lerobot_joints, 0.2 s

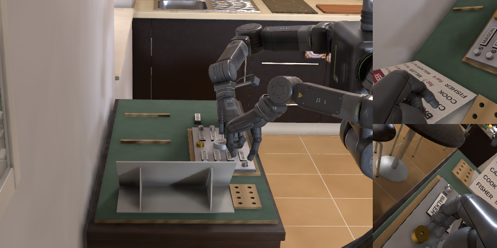R joints 83 34 -94 103 103 -52 -39, 389 -11 46, 0 0 -100, -18 98 0, 20, tips 15 29 124, 24 66 126, 6 64 125, -10 40 66, -22 39 59. L joints 114 84 -110 127 79 -54 23, 404 300 145, 0 0 -100, -91 42 0, 17, tips 15 -24 125, 16 -69 126, 6 -43 74, -10 -40 66, -22 -39 59. Torso joints 282. Base. Camera 607 1760 804, -4 -93 -37, -100 3 3
{"right_j1.pos": 83.1, "right_j2.pos": 33.8, "right_j3.pos": -93.9, "right_j4.pos": 103.4, "right_j5.pos": 102.7, "right_j6.pos": -51.8, "right_j7.pos": -39.0, "right_grip.pos": 21, "right_thumb_x.pos": 15.1, "right_thumb_y.pos": 29.1, "right_thumb_z.pos": 124.2, "right_index_x.pos": 23.9, "right_index_y.pos": 65.7, "right_index_z.pos": 125.6, "right_middle_x.pos": 6.0, "right_middle_y.pos": 63.5, "right_middle_z.pos": 124.7, "right_ring_x.pos": -9.8, "right_ring_y.pos": 40.1, "right_ring_z.pos": 66.1, "right_little_x.pos": -21.6, "right_little_y.pos": 39.4, "right_little_z.pos": 59.0, "left_j1.pos": 113.5, "left_j2.pos": 83.6, "left_j3.pos": -109.9, "left_j4.pos": 126.8, "left_j5.pos": 78.8, "left_j6.pos": -54.4, "left_j7.pos": 22.6, "left_grip.pos": 17, "left_thumb_x.pos": 14.9, "left_thumb_y.pos": -24.4, "left_thumb_z.pos": 124.5, "left_index_x.pos": 15.6, "left_index_y.pos": -69.1, "left_index_z.pos": 125.7, "left_middle_x.pos": 5.8, "left_middle_y.pos": -43.0, "left_middle_z.pos": 73.7, "left_ring_x.pos": -9.8, "left_ring_y.pos": -40.1, "left_ring_z.pos": 66.0, "left_little_x.pos": -21.6, "left_little_y.pos": -39.4, "left_little_z.pos": 59.3, "t1.pos": 282.2, "forward.pos": 0.0, "left.pos": 0.0, "turn_left.pos": 0.0}

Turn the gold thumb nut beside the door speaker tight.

{"right_j1.pos": 83.4, "right_j2.pos": 33.1, "right_j3.pos": -94.7, "right_j4.pos": 106.1, "right_j5.pos": 100.0, "right_j6.pos": -50.4, "right_j7.pos": -34.8, "right_grip.pos": 20, "right_thumb_x.pos": 15.4, "right_thumb_y.pos": 29.2, "right_thumb_z.pos": 124.7, "right_index_x.pos": 23.8, "right_index_y.pos": 63.7, "right_index_z.pos": 125.5, "right_middle_x.pos": 6.0, "right_middle_y.pos": 64.2, "right_middle_z.pos": 125.5, "right_ring_x.pos": -9.8, "right_ring_y.pos": 40.2, "right_ring_z.pos": 65.5, "right_little_x.pos": -21.4, "right_little_y.pos": 39.4, "right_little_z.pos": 59.1, "left_j1.pos": 113.6, "left_j2.pos": 83.6, "left_j3.pos": -109.9, "left_j4.pos": 126.8, "left_j5.pos": 78.8, "left_j6.pos": -54.4, "left_j7.pos": 22.5, "left_grip.pos": 17, "left_thumb_x.pos": 15.0, "left_thumb_y.pos": -24.9, "left_thumb_z.pos": 124.6, "left_index_x.pos": 15.5, "left_index_y.pos": -68.9, "left_index_z.pos": 125.6, "left_middle_x.pos": 5.7, "left_middle_y.pos": -43.1, "left_middle_z.pos": 73.9, "left_ring_x.pos": -9.9, "left_ring_y.pos": -40.0, "left_ring_z.pos": 65.6, "left_little_x.pos": -21.4, "left_little_y.pos": -39.5, "left_little_z.pos": 59.3, "t1.pos": 282.2, "forward.pos": 0.1, "left.pos": -0.1, "turn_left.pos": 0.0}
